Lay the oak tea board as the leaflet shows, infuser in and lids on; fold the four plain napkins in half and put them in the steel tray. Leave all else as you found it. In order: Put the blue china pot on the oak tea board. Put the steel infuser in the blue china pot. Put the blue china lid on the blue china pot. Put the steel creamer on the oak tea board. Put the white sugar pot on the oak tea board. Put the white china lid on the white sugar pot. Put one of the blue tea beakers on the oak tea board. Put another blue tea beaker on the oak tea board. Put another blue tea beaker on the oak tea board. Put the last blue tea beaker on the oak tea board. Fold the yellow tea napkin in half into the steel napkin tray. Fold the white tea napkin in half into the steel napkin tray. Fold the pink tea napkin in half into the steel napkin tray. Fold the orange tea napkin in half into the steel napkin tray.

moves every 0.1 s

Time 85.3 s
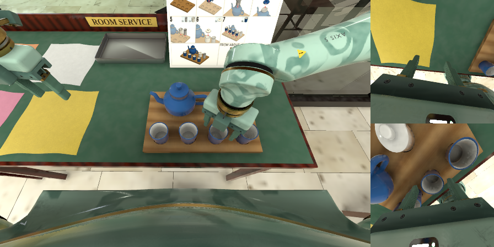C563 R524593292500600500582500443072e595526299 L413574309499600500599501485063e365523255 E500563

R497467500 L504496498500515499497
R494469500500502500500 L504496497500516500500
R490472501500504500500 L504496497500516500500
R485477502500508500500 L504496498500515500500
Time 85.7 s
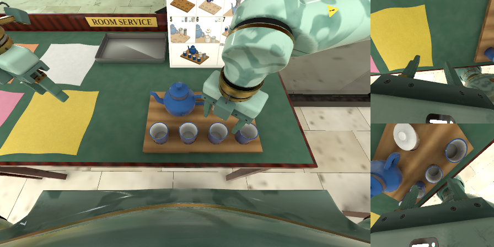C563 R522582292500600500581500442072e594518299 L415573308500600500594500465060e365523255 E500563

R481481502500511500500 L504496498500515500500
R478484503500513500500 L504496498500516500500
R477485504500513500500 L504496498500516500500
R476486504500513500500 L504497498500515500500
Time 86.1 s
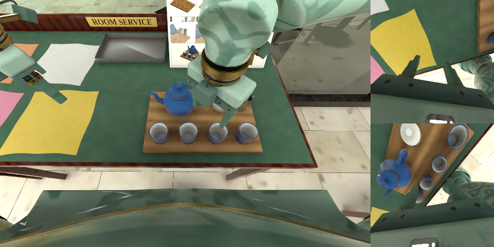C563 R513573293500600500569500428072e585515302 L417571307500600500582500442060e365523256 E500563

R476486503501513500500 L504497498500515500500
R476486503501513500500 L504496497500515499500
R477487504500512500500 L504496497500515499500
R477490504500512500500 L504496498500515500500
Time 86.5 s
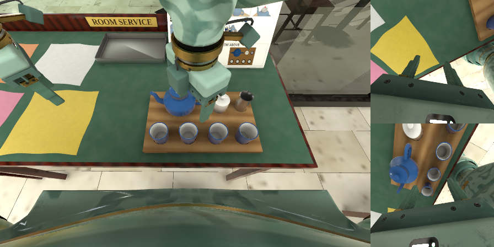C563 R504568295500600500556500417072e574512304 L418570307500600500569500427060e366523257 E500563

R478493505501513500500 L504496498500516500500
R479496506501513500500 L504496498500516500500
R480498506500512501500e481505503 L504496498500515500500
R480499506500512501500 L504496498500515500500
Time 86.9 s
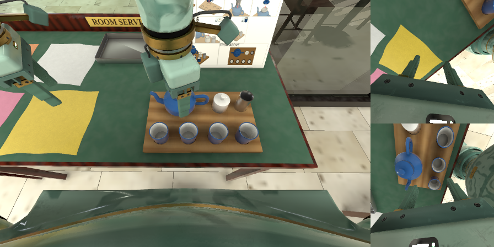C563 R493565298501600500538500407072e565512305 L420568306500600500547500412060e366522258 E500563

R480500506500513501500 L504496498500515500500
R480500506501513500500 L504496497500516500500
R481500506501512500500 L504496497500516499500
R482499505501511500500 L504496498500515499500
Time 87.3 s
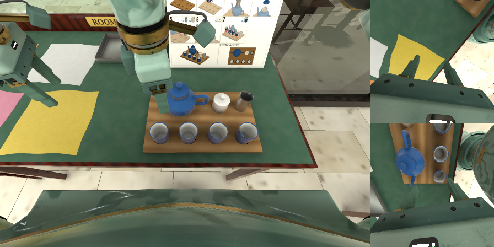C563 R485565301500600500519500402072e557512305 L422567305500600500526500403060e366522258 E500563

R483499504500511500500 L504496498500514500500
R485499504500510501500 L504497498501513500500
R487500504500508501500 L503497498500511500500e501496500
R489500503501506500500 L502497498500509500500
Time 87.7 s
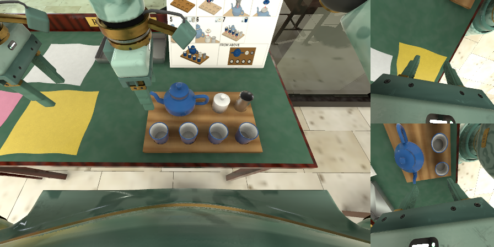C563 R479565302500600500506500400072e551513305 L423566304500600500508500400060e367521259 E500563

R491500503501505500500 L502498499500507500500
L501499499500504500500
R499499500500501500500
hold
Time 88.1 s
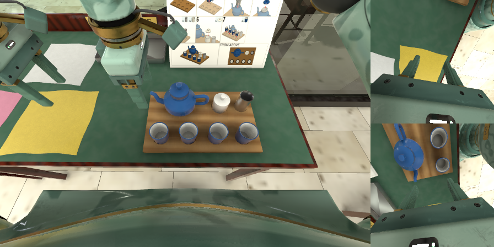C563 R476565303500600500500500400072e548513305 L423565304500600500500500400060e367521259 E500563

hold
hold
B500505500
B501513500
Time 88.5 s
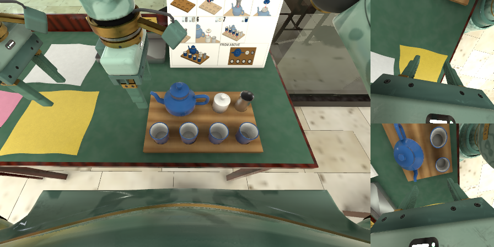C563 R476565303500600500500500400072e548513305 L423565304500600500500500400060e367521259 E500563

B502522500
B503530500
B504538500
B505545499
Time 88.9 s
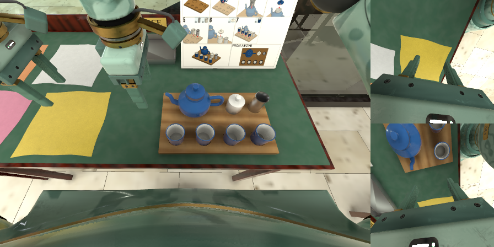C563 R476565303500600500500500400072e550513304 L423565304500600500500500400060e369521259 E500563

B505550499
B505553500
B506555500
B506556500
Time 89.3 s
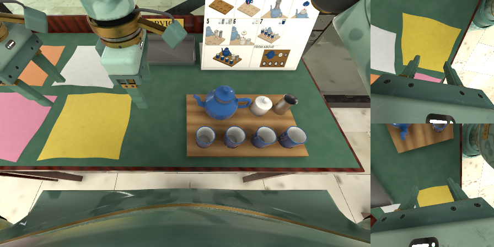C563 R476565303500600500500500400072e551513304 L423565304500600500500500400060e370521259 E500563

R500500500 B506556500
B505553500
B505548500
B504543500
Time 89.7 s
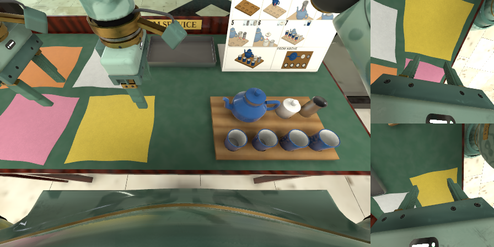C563 R476565303501600500500500400072e551513304 L423565304500600500500500400060e370521259 E500563

B504536499
B503529499
B502520500
B501511500
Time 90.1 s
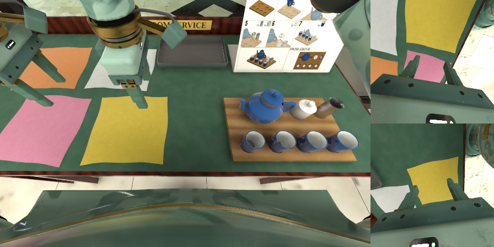C563 R476565303501600500500500400072e549513304 L424565304501600500500500400060e368521259 E500563

hold
hold
hold
hold
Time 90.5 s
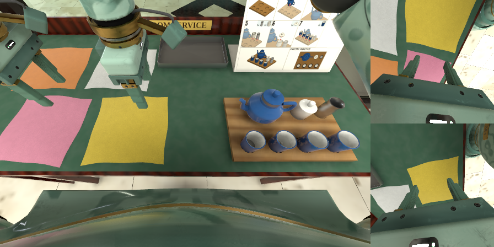C563 R476565303500600500500500400072e548513305 L423565304500600500500500400060e367521259 E500563

hold
R500502500 L500502500e500505502
R501510500e500499500 L501509500e499517505
R500519501499500500500e500500501 L500518501499500500500e499526506
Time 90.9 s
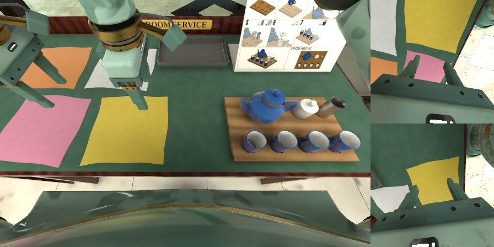C563 R476566303500600500500500400072e548512304 L423566304500600500500500400060e367523260 E500563

R500523501e500505503 L500524501e498530506
R500523500e500510504 L500524500e497532505
R501519499e500510504 L500519499e497531505
R501510498501500500500e500506502 L500510498501500500500e499525505
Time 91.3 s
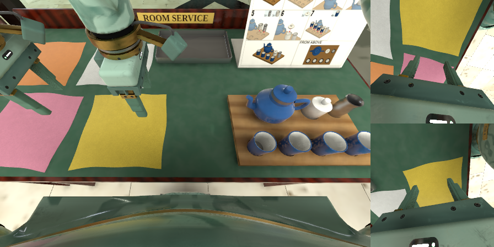C563 R476566298500600499500499400072e548505300 L423566299500600499500499400060e366525257 E500563

Re500498500 Le499514503
L501499498
hold
R500501499
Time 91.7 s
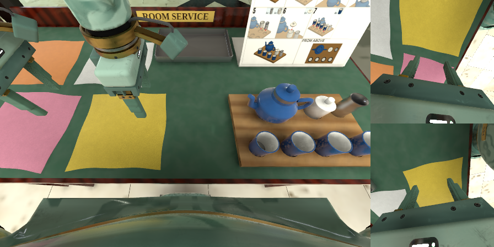C563 R476564297501600500500500400072e548503300 L423564298500600500500500400060e366528257 E500563

hold
R500503499500500500495 L500503500500500500495
R499511499 L501511499
R499520499500500500495 L502520498
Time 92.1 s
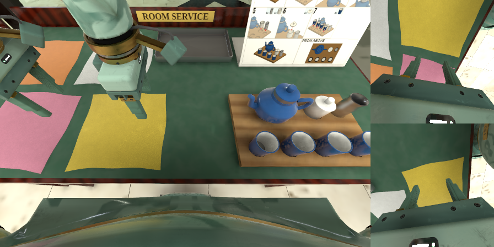C563 R476568297501600500500500400062e547504300 L424568298500600500500500400055e366528257 E500563

R499527500 L503527498
R499530499500500501495 L504530498
R499531499 L504530498
R499529499 L503529498
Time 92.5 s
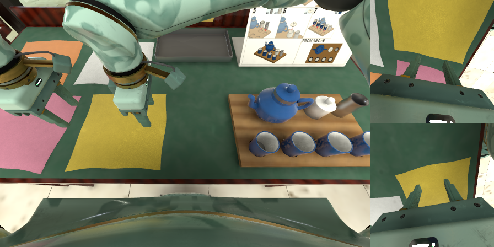C563 R475581297500600500500500400057e546511302 L425581297500600500500500400055e365533256 E500563

R498527499 L503527498
R499525499 L502524498
R500522499 L501522499
R500520499500500500497 L501520499500500501500
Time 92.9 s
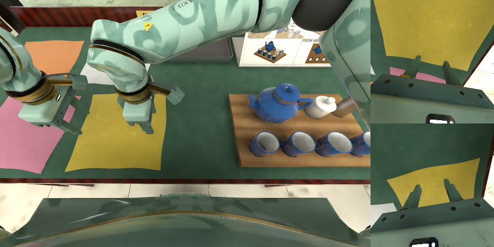C563 R475590297500600500500500400057e545518304 L426590297500600500500500400055e365537256 E500563

R500517500 L501517499
R500515500 L500514500
R500512499 L500512500
R500509499 L500510499
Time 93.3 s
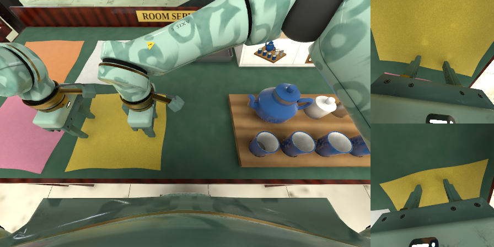C563 R475597297500600500500500400054e544522304 L426597297500600500500500400055e366539257 E500563

R500507500 L500507499
R500505500 L500505499
hold
hold
R501503499 L500502500
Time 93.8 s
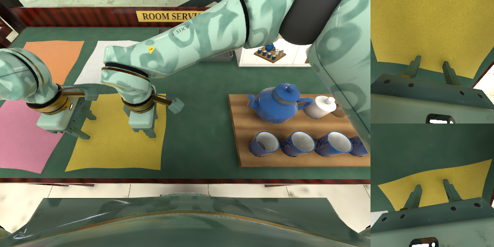C563 R474599297500600500500500400054e543523305 L426599297500600500500500400055e365540256 E500563

R501504499 L500504500
R501506499 L500505500499501499500
R501507499 L500506500
hold
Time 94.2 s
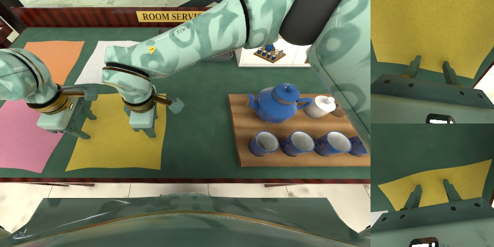C563 R474599297499600500500500400054e543523305 L426599297500600501500501400055e365540257 E500563

hold
R500505499500500499494 L500505500499500500494
R500504499 L500504500
R501503500500500500494
L500503499499500500494
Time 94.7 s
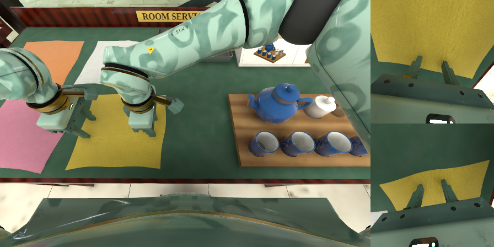C563 R474599297500600500500500400045e543523305 L426599297500600501500501400050e365540257 E500563

R501503500500500500494
L500503499499500500494
R500503500500500499494
L500503499499500499494
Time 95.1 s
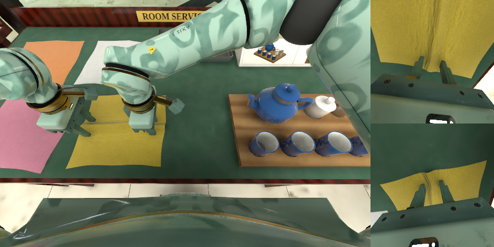C563 R474599297500600500500500400035e543523305 L426599297500600501500501400040e365540257 E500563

R501503500500500500494
L500503499499500500494
R501503500500500500494
L500503498499500500494
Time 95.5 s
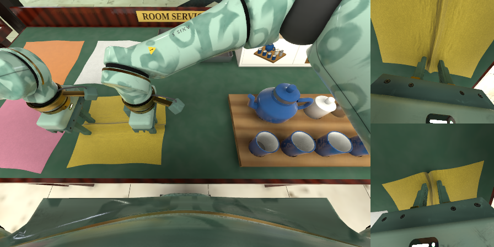C563 R474599297499600500500500400024e544523305 L426599297500600501500501400030e365540256 E500563

R500503501500500499494
L500503499499500500494
R500503500500500500494
L500503499499500500494
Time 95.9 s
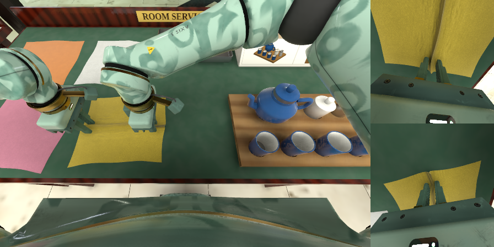C563 R474599297500600500500500400014e543523305 L426599297500600501499501400019e365540257 E500563

R501503500500500500495
L500503498499500499495
R501503500500500499497
L500503499499500500497
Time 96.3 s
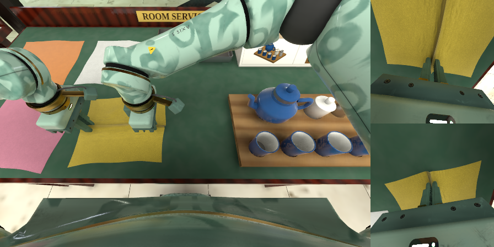C563 R474599297500600500500500400003e543523305 L426599297501600501499501400010e365540256 E500563

R500503499499500500497
L500503499499500500497
R501502499 L500502499
R501496499500500499504 L500496499
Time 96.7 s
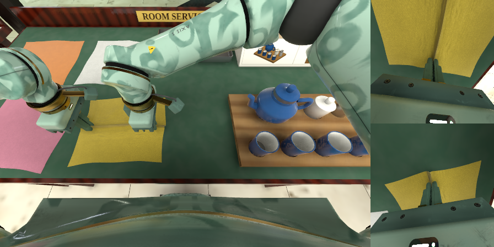C563 R474599297500600500500500400002e543523305 L426599297500600500499500400002e365540256 E500563

R500488499 L500488499
R500478499500500500500 L500478499
R500472500 L500472499500500500504
R501469500 L500469500
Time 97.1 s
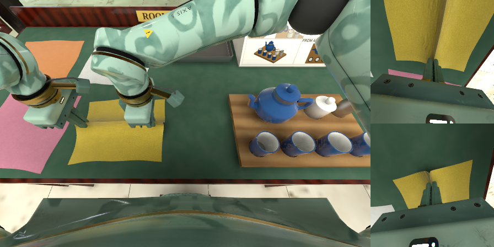C563 R475591297500600500500500400002e544518304 L426591297500600500499500400002e365537256 E500563

R500468500 L500468501
R500468500 L501468501
R500468500 L501468500499499500500
R500467500 L500467500
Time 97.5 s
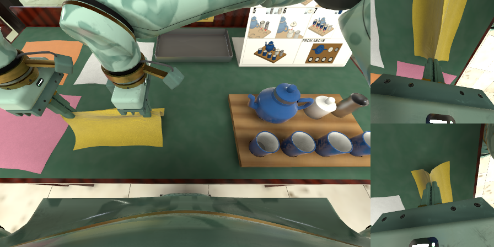C563 R475577297500600500500500400002e546510302 L426577297500600500500500400002e366533257 E500563

R501468500 L500468500
R502470501 L502470502
R504473504 L505473504
R508478509501500500500 L508479508501500500500
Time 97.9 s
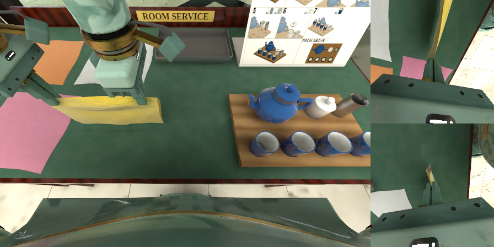C563 R475564298500600500500500400002e547502299 L427564298500600499500499400002e367527260 E500563

R512483512502500500500 L512484512503500500500
R516489516503500500500 L516489517504500501500
R520494520504500500500 L519493520505500500500
R522496523505500500500 L521496523505500500500
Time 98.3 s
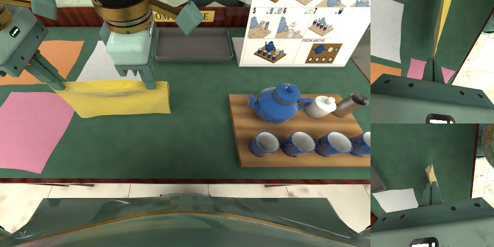C563 R482559305500600504500504400002e554499298 L433559304500600504500504400002e372524269 E500563

R523497523505500499500 L522498524505500500500
R524498523505500499500 L523498524505500500500
R523499524506500500500 L523498524506500500500
R523498524506500500500 L523498524506500500500
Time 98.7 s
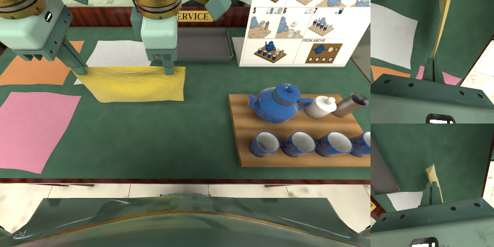C563 R492558315500599512500512401002e563497298 L443558315500599511500511401002e379523279 E500563

R523498523505500500500 L523498524506500500500
R524498523505500499500 L523498524505500500500
R524498524505500499500 L523499525505500500500
R523498524505500500500 L522499525506500500500
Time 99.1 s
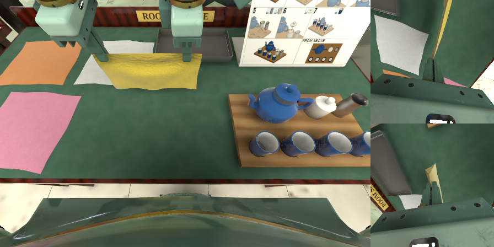C563 R502557325501598519500519402002e571497297 L453557325500598518500518402002e388523288 E500563

R523498523505501500500 L522498524506500500500
R523498523505500500500 L522498524506500500500
R523498523505500500500 L522498524506500500500
R523498523505500500500 L522498524505500500500
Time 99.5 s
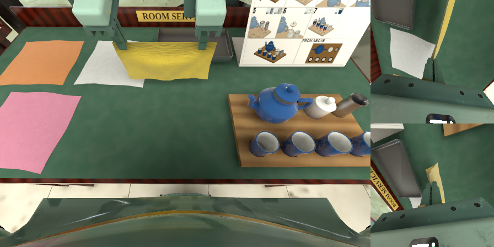C563 R510557334500597525500525403002e579498295 L462557334500597524500524403002e398523295 E500563

R522497522505500500500 L521498523505500500500
R520497520504500499500 L519498521505500500500
R517498517504500499500 L516498518505500500500
R514499514503500500500 L513498515504500500500
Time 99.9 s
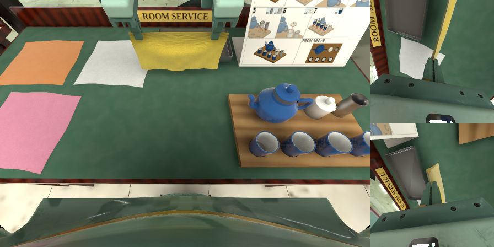C563 R519556343500595531500531405002e584498294 L471556343500595530500530405002e407524300 E500563

R511499511503500500500 L510498511503500500500
R507499506 L505499506
L501500502
hold
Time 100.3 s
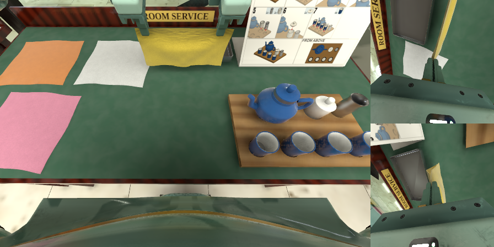C563 R523556347500594534500534406002e586499294 L474556347500594533500533406002e410525302 E500563

R500499499
hold
hold
hold
